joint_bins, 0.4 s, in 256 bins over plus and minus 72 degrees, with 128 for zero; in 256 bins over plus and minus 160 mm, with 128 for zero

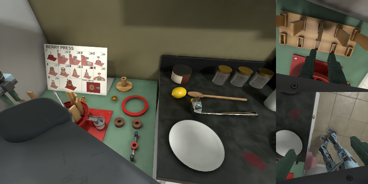R joints 130 57 -75 114 -60 115 -74, 349 -276 1261, 0 0 -100, -64 -76 -1, 110. L joints 49 116 -76 84 -60 57 -99, 159 751 966, 0 0 -100, 87 49 0, 24. Torso joints 486. Base. Head 33 43. Camera 124 45 1414, 61 40 -68, 54 -84 0

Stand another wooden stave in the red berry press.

128 128 128 128 128 128 128 255 131 125 120 120 133 126 119 56 128 128 128 128 128 128
